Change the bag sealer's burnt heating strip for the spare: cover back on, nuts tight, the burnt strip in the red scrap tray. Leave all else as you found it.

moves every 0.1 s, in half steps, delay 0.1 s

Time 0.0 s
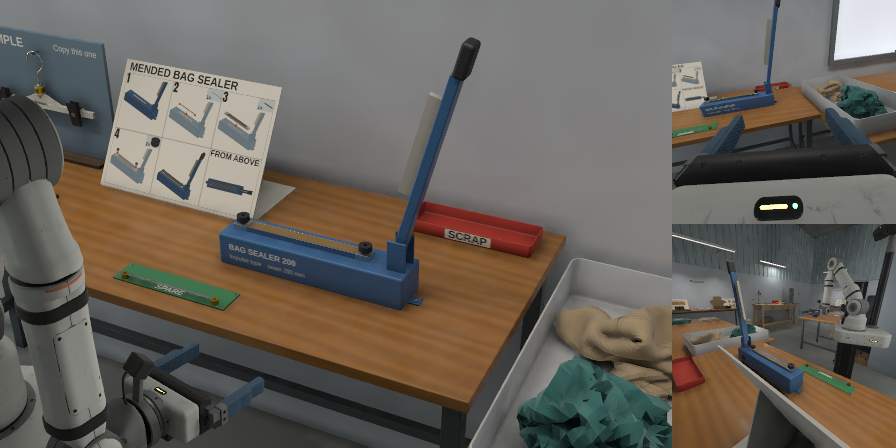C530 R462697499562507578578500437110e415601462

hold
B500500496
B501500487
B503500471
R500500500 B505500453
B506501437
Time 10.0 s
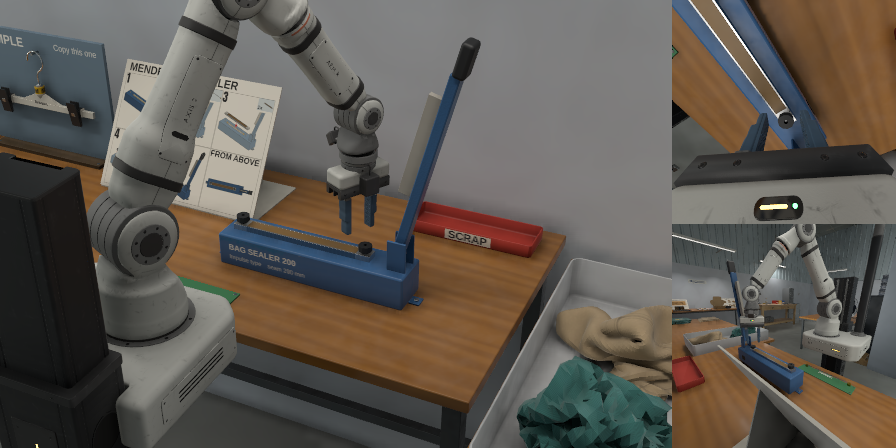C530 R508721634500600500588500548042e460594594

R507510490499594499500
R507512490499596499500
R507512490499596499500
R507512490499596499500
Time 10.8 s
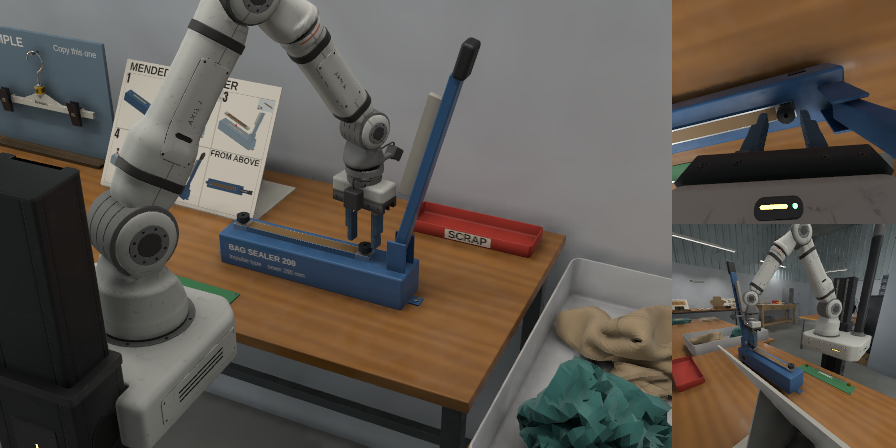C530 R510728630500600500576500435042e465597595

R501518499
R499504499500502500500
hold
hold
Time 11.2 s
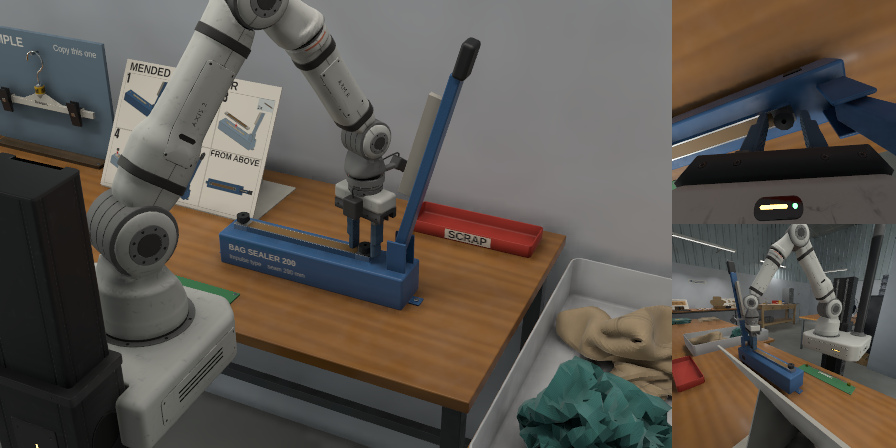C530 R511731630500600500574500432042e466599596

R500498500500500500475
hold
hold
hold
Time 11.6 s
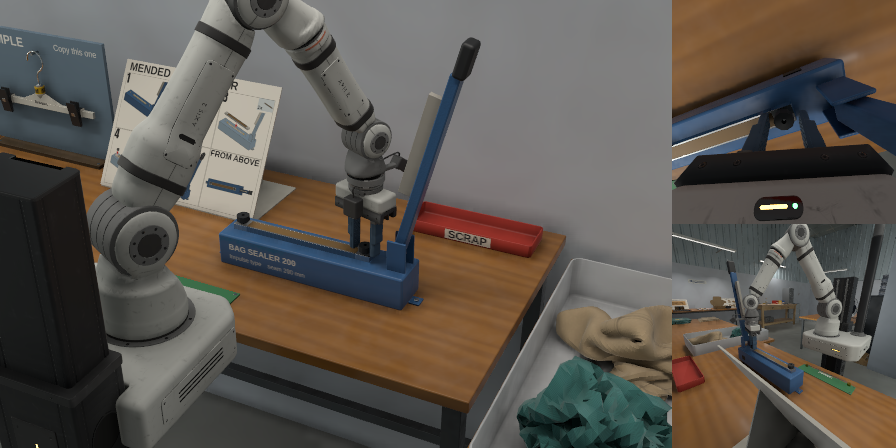C530 R511731630500600500574500432030e466598596

hold
hold
R500500500500492500500
R500500500500450500500
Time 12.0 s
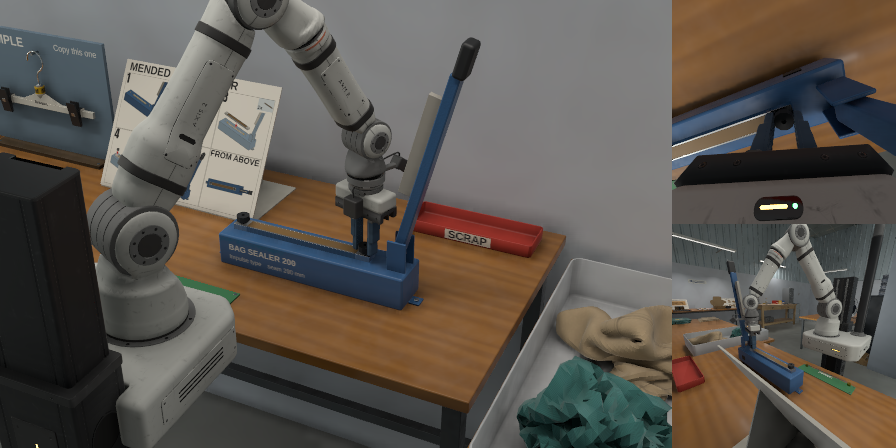C530 R511731630500600500575500433025e466598596

R500500500500404500490
R500500500501378501500
R499500501501372501500
R499500501501372501500
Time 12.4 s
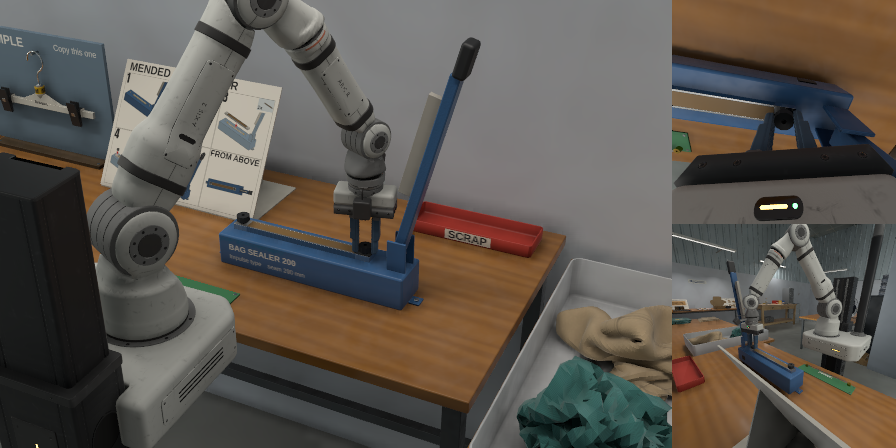C530 R511731630501600500600499502025e466598596

R499500501500372503500
R499500501500372503500
R499500501500370503500
R499500501500370503500
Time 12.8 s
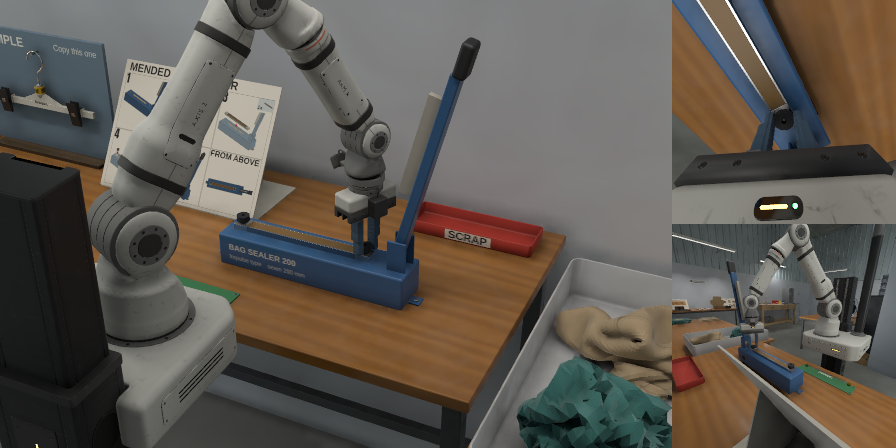C530 R511731630501600500561500579025e466598596

R497500500500372503500
R497500500500372503500
R497500500500372503500
R497500500500372503500
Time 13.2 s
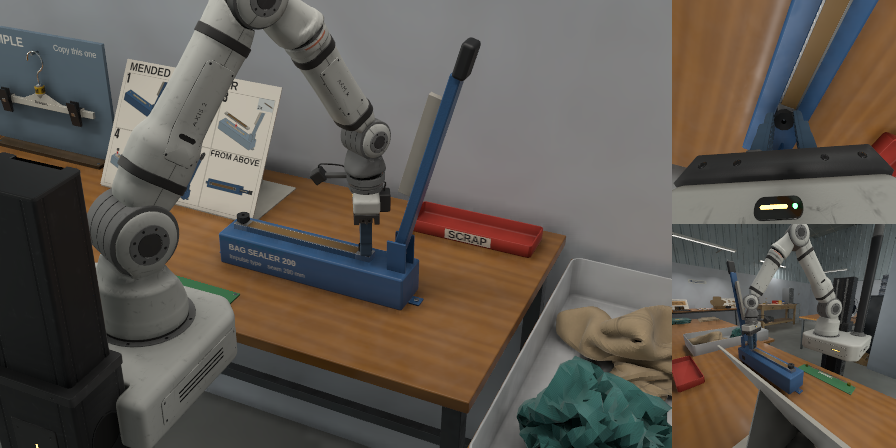C530 R511730630501600500477500597025e466598596

R497500500500372503500
R499500499500372503500
R499500499500372503500
R499500499500372503500
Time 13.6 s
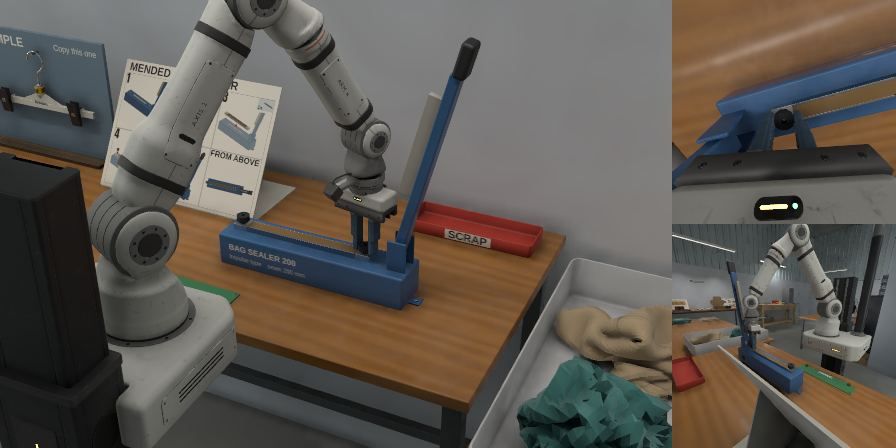C530 R511730630501600500410501543025e466598596

R499500499500372503500
R499500499500372503500
R499498499500380503500
R499498499499420501500
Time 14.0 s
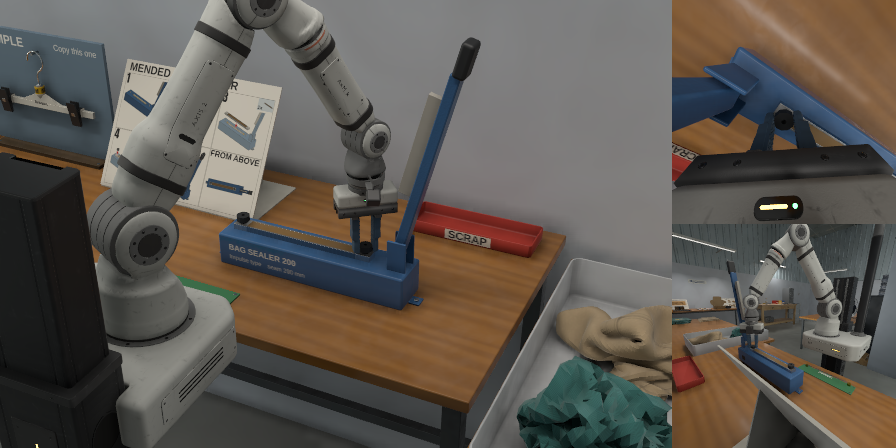C530 R511730630500600500409500459025e466598596

R499500499499466501500
hold
hold
R499500499499502501510
R499500499499510501508
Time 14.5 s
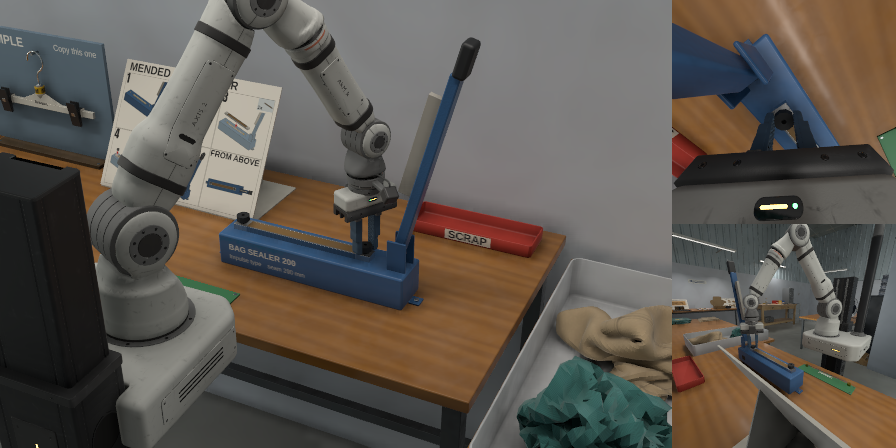C530 R511730630500600500416500446025e466598596

R500498500500550500500
R500498500499594499500
R500498500499620499500
R500500500499626499500
